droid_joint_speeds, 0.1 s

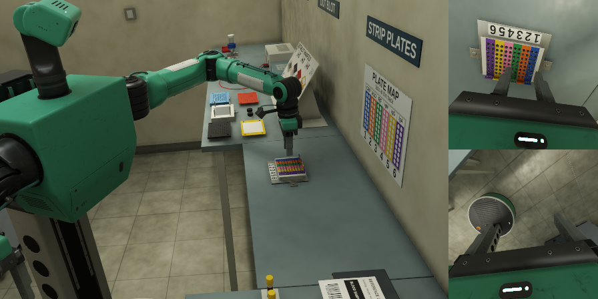R joints -32 86 62 127 -75 115 -143, 351 -466 250, 0 0 -100, 0 -100 0, 110. L joints 85 81 -89 108 88 -86 -128, 492 493 74, 0 0 -100, -43 90 0, 41. Torso joints 632. Base. Camera 855 -670 694, -41 79 -45, 90 42 -9

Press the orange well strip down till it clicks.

[0.01, 0.00, -0.01, 0.00, 0.00, 0.00, 0.00, 0.00, 0.19, 0.01, 0.17, 0.02, 0.14, -0.36, -0.05, 0.26, 0.001, 0.000, 0.000, 0.00]
